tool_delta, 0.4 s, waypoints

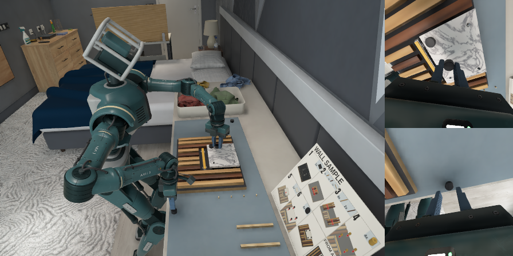R -119 788 703, 0 100 0, 3 0 -100, 35. L 87 741 1020, 0 100 0, 83 0 -56, 24. Base. Camera 858, -3 53 85, 100 5 0

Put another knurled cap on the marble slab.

R500500500 L434520514499500433476 B500500500
